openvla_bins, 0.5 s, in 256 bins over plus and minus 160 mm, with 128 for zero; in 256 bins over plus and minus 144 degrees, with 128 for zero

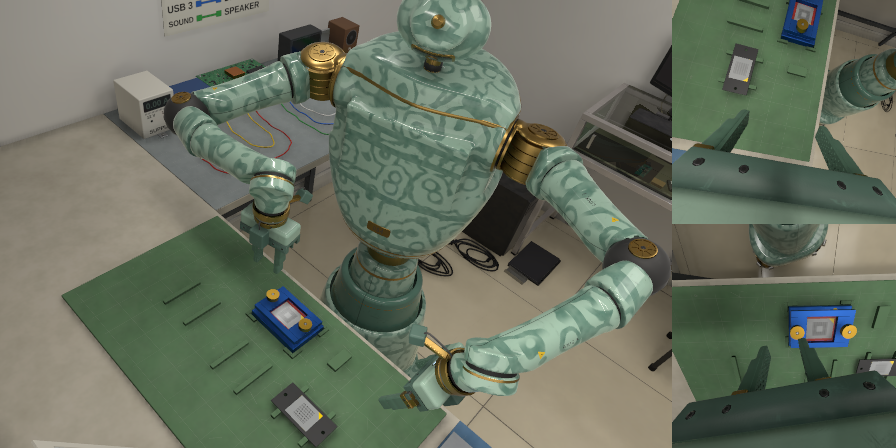R -138 75 1078, -13 73 67, 84 44 -32, 40. L 119 273 905, -47 36 81, 68 -44 59, 93. Base. Camera 935, 13 -73 -68

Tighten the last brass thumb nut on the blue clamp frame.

86 87 151 130 118 118 93 128 128 128 128 128 128 216 128 128 128
